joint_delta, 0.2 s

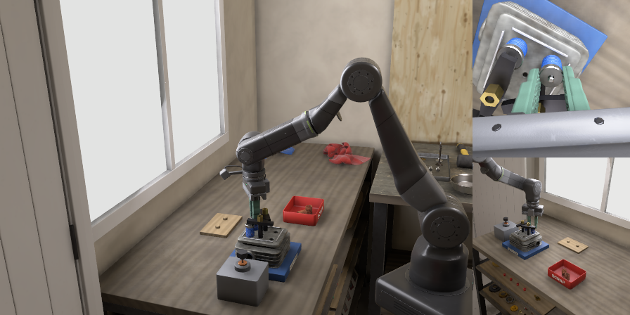R joints -42 38 79 0 63 -26, 494 303 137, 0 0 -100, 93 -38 0, 25. Torso joints 438. Base. Camera -633 1105 785, 79 -52 -31, -56 -83 -4

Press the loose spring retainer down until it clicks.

R501498497500504499475 B500500500
